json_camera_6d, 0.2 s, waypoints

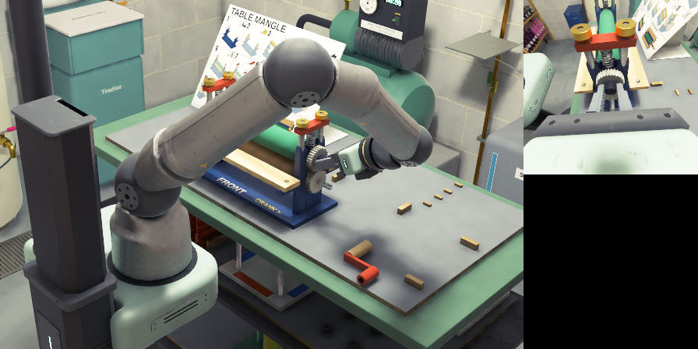R 131 -25 1566, -61 12 78, 72 -33 61, 21. Base. Camera 904, 2 -87 -50
{"arm": {"position": [0.131, -0.025, 1.566], "rotation": [-0.337, -0.934, -0.116, 0.718, -0.335, 0.611], "gripper": 0.021}, "base": [0.000, 0.000, 0.000]}

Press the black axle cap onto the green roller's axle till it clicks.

{"arm": {"position": [0.127, -0.027, 1.570], "rotation": [-0.337, -0.934, -0.118, 0.717, -0.335, 0.612], "gripper": 0.000}, "base": [0.000, 0.000, 0.000]}
